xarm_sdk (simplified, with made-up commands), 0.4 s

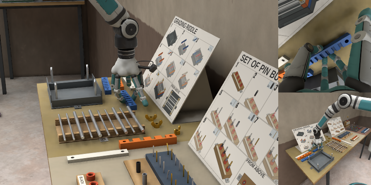R 692 86 18, 0 0 -100, -99 10 0, 25, tips 0 -21 147, 111 -36 131, 12 17 147, -12 17 147, -111 -36 131. Base. Camera 173 -1369 578, 34 88 -33, 93 -37 -1
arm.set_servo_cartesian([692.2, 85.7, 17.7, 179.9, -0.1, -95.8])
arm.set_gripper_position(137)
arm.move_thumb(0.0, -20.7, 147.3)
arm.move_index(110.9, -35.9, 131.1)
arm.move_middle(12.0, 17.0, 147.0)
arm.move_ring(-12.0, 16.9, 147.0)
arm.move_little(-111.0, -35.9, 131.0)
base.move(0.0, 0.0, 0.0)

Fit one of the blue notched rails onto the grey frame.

arm.set_servo_cartesian([692.4, 85.7, 18.8, 179.9, -0.1, -95.8])
arm.set_gripper_position(32)
arm.move_thumb(0.0, -0.4, 134.9)
arm.move_index(105.8, -34.4, 135.2)
arm.move_middle(1.9, 2.0, 136.9)
arm.move_ring(-1.9, 1.9, 136.8)
arm.move_little(-105.4, -34.4, 135.1)
